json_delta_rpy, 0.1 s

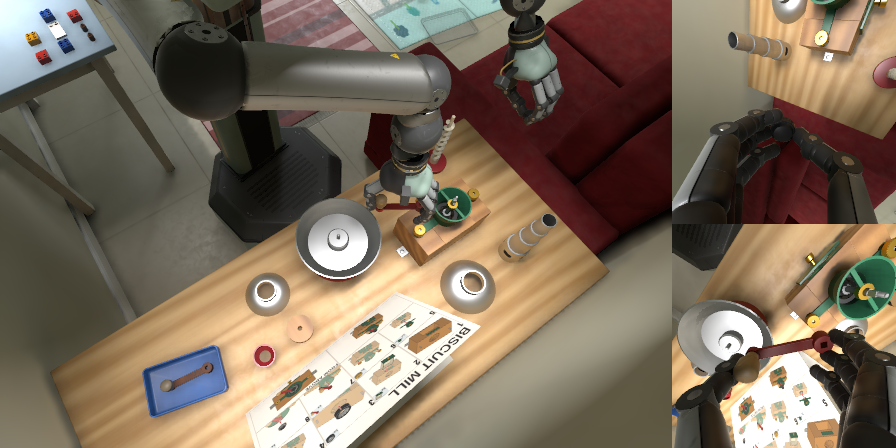R 589 -80 216, 10 -4 -99, 78 63 5, 86, tips 0 -54 145, 23 57 146, 0 50 147, -23 38 147. L 641 244 280, 53 0 -85, -85 5 -53, 21, tips 0 19 145, 23 -11 145, 0 -20 147, -23 -10 145. Base. Camera 741 -427 977, -26 28 -92, 70 72 2

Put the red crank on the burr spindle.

{"right": {"position": {"x": 7.4, "y": 21.9, "z": 2.7}, "rotation": {"roll": 0.8, "pitch": 1.1, "yaw": -2.0}, "grip": 0.56}, "left": {"grip": 0.05}}
